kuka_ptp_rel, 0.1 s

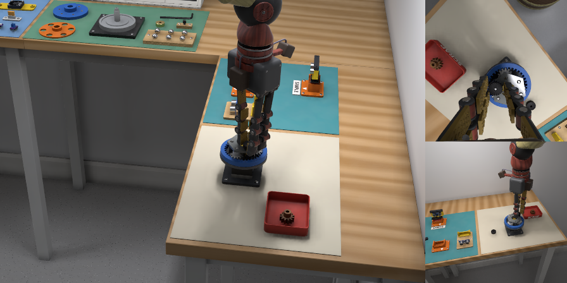R joints -17 40 31 58 0 51 148, 726 211 102, 0 0 -100, -75 66 0, 26. Torso joints 325. Camera 754 -922 849, -7 83 -56, 99 10 2

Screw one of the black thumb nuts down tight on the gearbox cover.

PTP_REL {A1 0.00, A2 0.06, A3 -0.03, A4 -0.04, A5 0.00, A6 0.03, A7 0.00}
GRIP(37.3)
